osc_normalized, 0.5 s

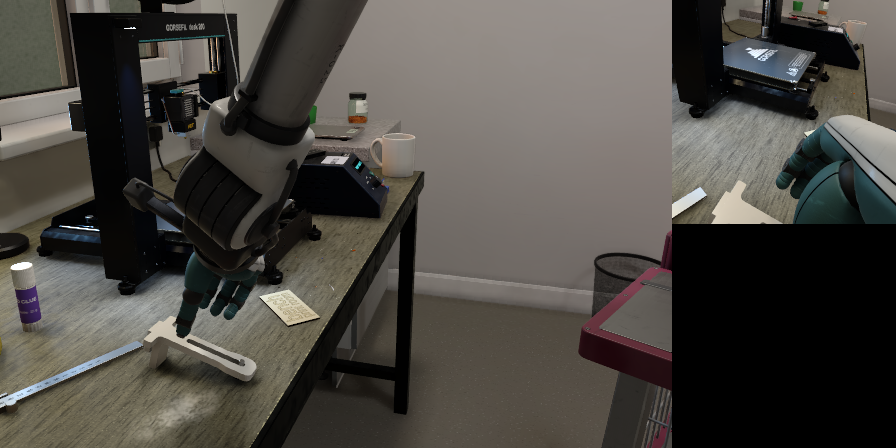R 578 -610 78, 20 -38 -90, -87 -49 1, 46, tips 15 16 124, 21 77 125, 4 77 125, -12 78 122. Camera 917 -70 399, -68 -65 -33, -69 72 0

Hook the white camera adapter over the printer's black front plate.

[0.049, -0.108, -0.205, 0.000, 0.000, 0.001, 0.05, 0.000, 0.000, 0.000, 0.000, 0.000, 0.000, 0.000, 0.000, 0.000, 0.000, 0.000, 0.000]
